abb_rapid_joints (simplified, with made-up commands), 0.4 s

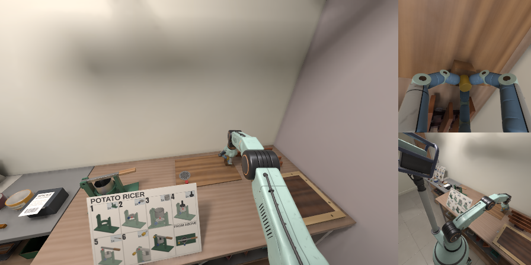R joints 11 66 42 2 54 -1, 735 -136 50, 23 -3 -97, 96 -18 23, 19, tips 0 -18 133, 15 9 133, -14 8 133. Torso joints 316. Base. Camera 57 195 731, 84 -14 -53, -17 -99 0
MoveAbsJ [10.5,66.0,42.4,1.5,53.8,-0.7], v10, fine, tool0;
g_MoveTo 19.0;
Set_thumb [0.0,-18.0,132.9];
Set_index [15.3,9.0,133.1];
Set_middle [-14.4,8.4,132.5];
Set_torso [316.0];
Set_base [0.0,0.0,0.0];

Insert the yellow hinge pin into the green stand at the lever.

MoveAbsJ [10.5,66.1,42.3,1.5,53.8,-0.7], v10, fine, tool0;
g_MoveTo 2.1;
Set_thumb [0.0,-12.7,128.9];
Set_index [6.5,4.2,127.6];
Set_middle [-6.4,3.5,127.2];
Set_base [0.0,0.1,0.0];
